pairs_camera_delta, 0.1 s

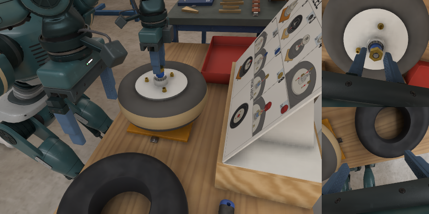R -117 11 408, 11 76 64, -30 64 -71, 110. L -5 -118 645, 10 75 65, 30 -65 70, 35. Base. Camera 529, -10 -75 -65

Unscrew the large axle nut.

R: position x=+0 y=+0 z=+0 | L: position x=+1 y=+1 z=+2 rotation rx=-0.2 ry=+0.0 rz=-0.1 | base forward=+0 left=+0 turn_left=+0.0
